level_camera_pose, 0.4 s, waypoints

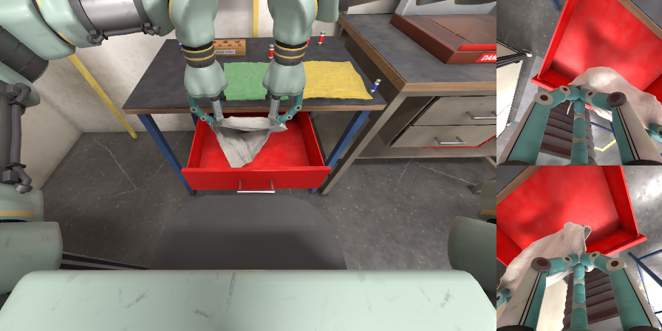R 76 310 368, 0 100 0, 51 0 -86, 2, tips 0 -9 144, 8 5 144, -8 4 144. L -96 310 366, 0 100 0, 49 0 87, 1, tips 0 8 144, 8 -3 143, -8 -4 144. Base. Head 0 55. Camera 1188, -1 82 57, 100 1 0
R519578342500600500551500414002t500500500i500500500m500500500 L476578341500600500549500587001t500500500i500500500m500500500 B500500500 E500500

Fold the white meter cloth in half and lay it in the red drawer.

R519566338500600500551500414000t500510495i486492491m513493492 L476566338500600500550500587000t500490494i487506492m514508490
